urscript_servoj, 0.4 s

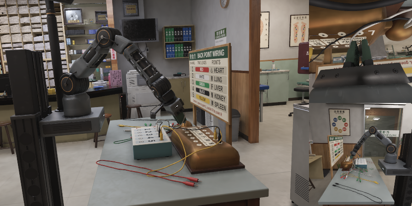R joints 30 42 97 48 26 -84, 566 -224 124, 48 10 -87, -22 98 0, 11. Torso joints 546. Base. Camera 323 -1284 390, 11 98 -16, 99 -12 -6
servoj([0.5293, 0.7315, 1.6996, 0.8410, 0.4606, -1.4683])
rq_move(226)
set_torso([0.546])
set_base([0.000, 0.000, 0.0000])

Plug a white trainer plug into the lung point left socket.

servoj([0.5326, 0.7552, 1.7022, 0.8824, 0.4457, -1.5159])
rq_move(254)
set_base([0.000, 0.000, -0.0003])
